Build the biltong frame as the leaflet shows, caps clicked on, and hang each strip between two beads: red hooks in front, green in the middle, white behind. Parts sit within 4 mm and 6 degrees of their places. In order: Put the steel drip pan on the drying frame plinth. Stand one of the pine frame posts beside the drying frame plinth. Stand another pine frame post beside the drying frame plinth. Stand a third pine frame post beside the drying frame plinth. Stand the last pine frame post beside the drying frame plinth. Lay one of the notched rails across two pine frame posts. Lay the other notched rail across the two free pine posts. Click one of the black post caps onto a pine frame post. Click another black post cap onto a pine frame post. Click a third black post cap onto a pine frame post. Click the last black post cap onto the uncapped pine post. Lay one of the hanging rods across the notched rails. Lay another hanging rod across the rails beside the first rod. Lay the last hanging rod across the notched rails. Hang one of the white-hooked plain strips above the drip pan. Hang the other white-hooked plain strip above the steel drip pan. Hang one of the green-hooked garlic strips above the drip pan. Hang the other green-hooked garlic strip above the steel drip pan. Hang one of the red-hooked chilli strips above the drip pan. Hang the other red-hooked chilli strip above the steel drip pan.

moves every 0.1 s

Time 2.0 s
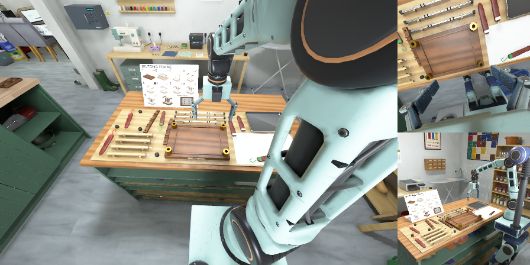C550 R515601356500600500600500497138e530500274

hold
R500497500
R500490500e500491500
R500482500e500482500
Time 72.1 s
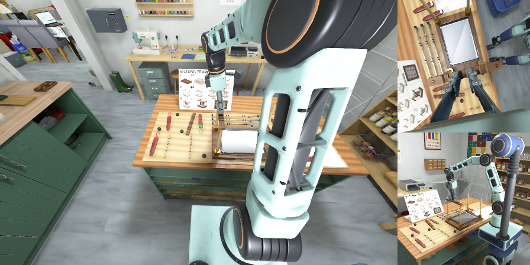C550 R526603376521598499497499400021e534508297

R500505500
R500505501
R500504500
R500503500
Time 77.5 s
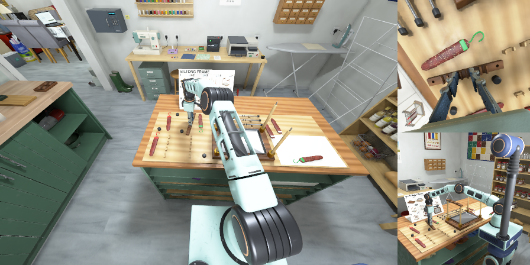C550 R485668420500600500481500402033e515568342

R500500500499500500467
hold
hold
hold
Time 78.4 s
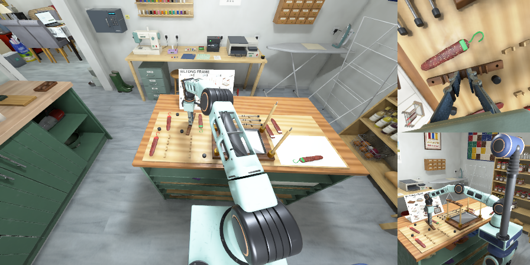C550 R485667420500600499481500402021e515569342

R500491500
R502481499
R505471498
R511458497500501501500
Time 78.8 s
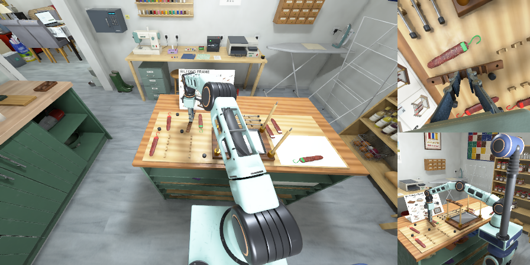C550 R486657419500600500481500402021e516563341

R516450495499501502500
R521445494499501502500
R525445492498502502500
R528445491498502503500e525469487
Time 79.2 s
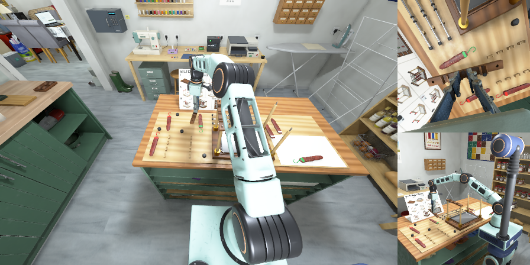C550 R496633417496600499479499402021e523547336

R531445490498503504500
R534448489497503505500
R535451488496503506500
R539454487496504506500
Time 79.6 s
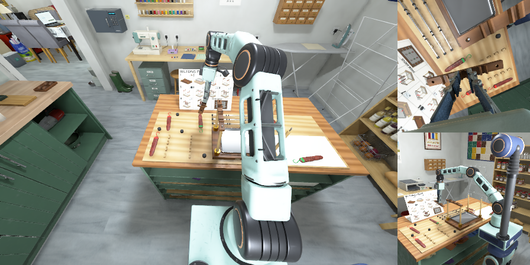C550 R511611412488599496475493404021e535535329

R544457486497504507500
R547463484497504507500
R550469482496504507500
R553476480497503506500
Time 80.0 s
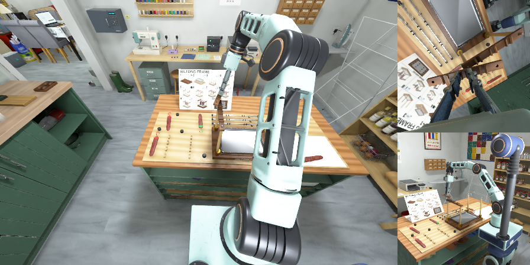C550 R533595404478597493470486406021e547528322

R556482479498501505500
R557488478499500503500e529493484
R558494477499499501500
R558498476500497499500
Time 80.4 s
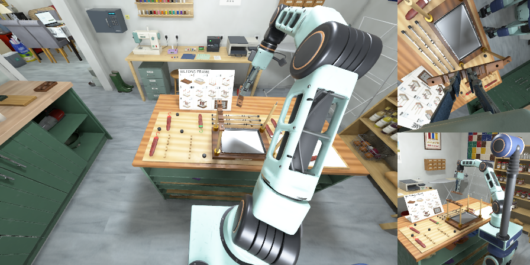C550 R558591395474596492471484406021e559524315

R558501476501495497500
R558504476502493495500
R558505476503492493500
R558506475504491491500
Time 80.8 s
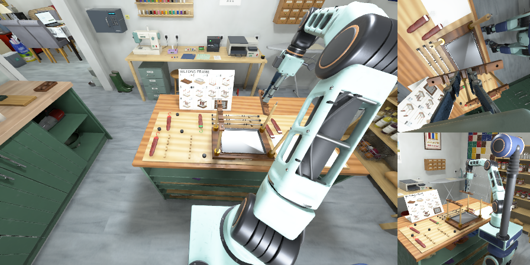C550 R584593384482598494481491402021e566521307

R558507475504490490500
R552507477504490490500
R543506482504491491500e505491482
R530503487503493492500e504494486
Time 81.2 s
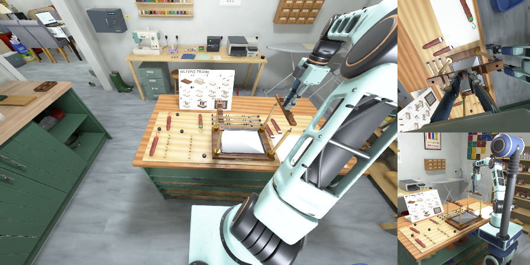C550 R606596375497600499494499400021e569516298

R519502492502496495500e501496491
R508501496
R502500499500500499500
R500500500
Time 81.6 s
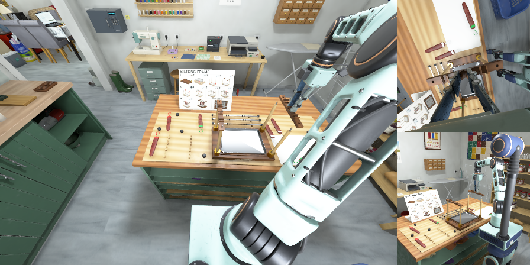C550 R609596374500600500497500400021e569515296

hold
hold
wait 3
R498501500
R497502500
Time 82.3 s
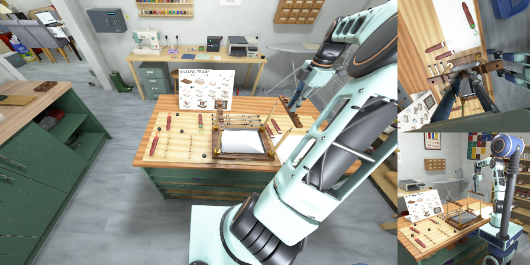C550 R608596374500600500496500400021e569515296

R496502500
R496503501
R495503501499500500500
R495503500
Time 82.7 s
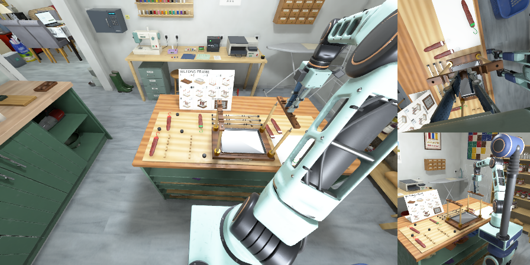C550 R606598374500600499496499400021e568515296

R496503500
R496503500
R497504500
R498505500
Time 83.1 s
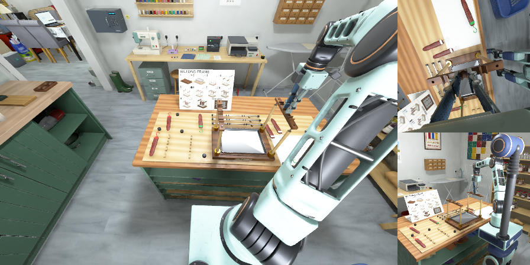C550 R605599374500600499496499400021e568515296

R500505500
R500505500
R500505500
R500505500
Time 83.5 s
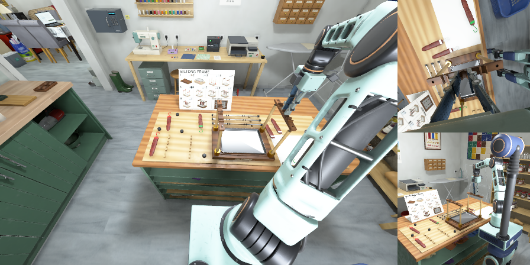C550 R605602374500600499496499400021e568515297

R500505500
R500505500
R500505500
R500505500
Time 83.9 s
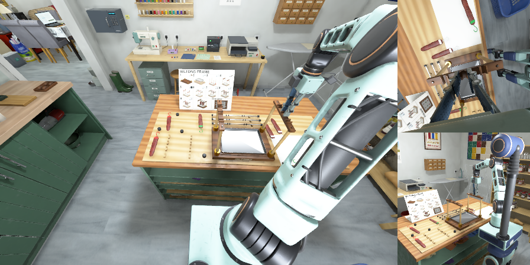C550 R605604374500600499496499400021e568515297

R500505500
R500504500
R500503500
R500502500
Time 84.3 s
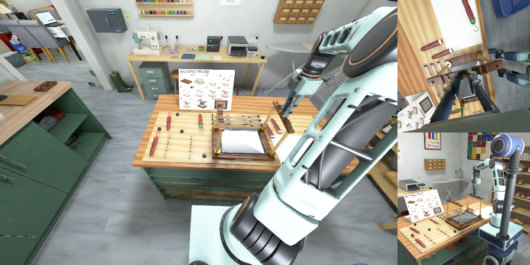C550 R605606374500600500496500400021e568515297

R500502499
R500502500
hold
hold
R500500500500500500500
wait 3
R500500500500500500514
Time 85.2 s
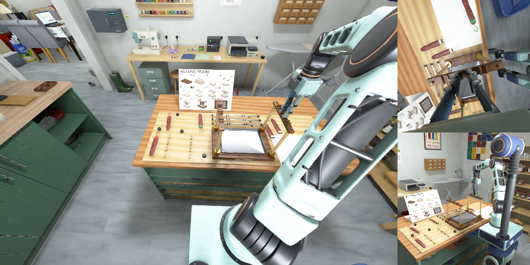C550 R605606374500600500496500400021e568515297

R500500500500500500512
hold
hold
R500500500
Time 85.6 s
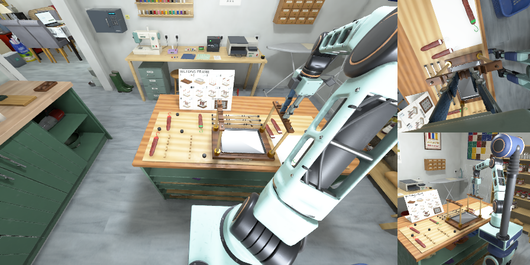C550 R605606374500600500496500400033e568515297

R500497500
R496492501499500501500
R488487502500501502500
R476486505501501502500
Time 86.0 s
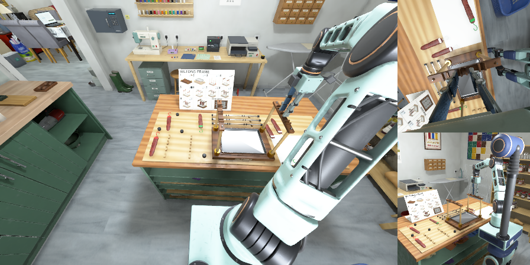C550 R602602374499600500496500400033e567514296

R463486506502501503500
R452487509503502504500
R445489510504503505500
R440492511504503506503
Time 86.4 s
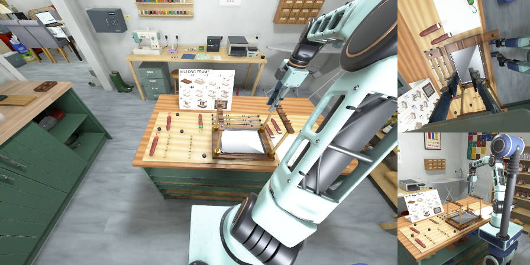C550 R583597378493600504493504400033e560510293

R438494512504502506500
R439496512504502507500
R440498512505503507500
R441500512505504507500e491496496
